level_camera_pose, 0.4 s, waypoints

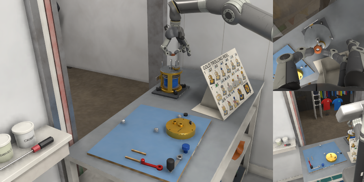R 203 471 1557, -4 100 9, 91 0 42, 20, tips 0 -25 158, 30 97 176, 0 19 161, -30 96 176. Base. Camera 1522, -2 41 91, 100 4 0
R551618639496600509591500542020t500500500i500500500m500500500r500500500 B500500500

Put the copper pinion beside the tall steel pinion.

R549622642495599509589500545005t500504498m500492497
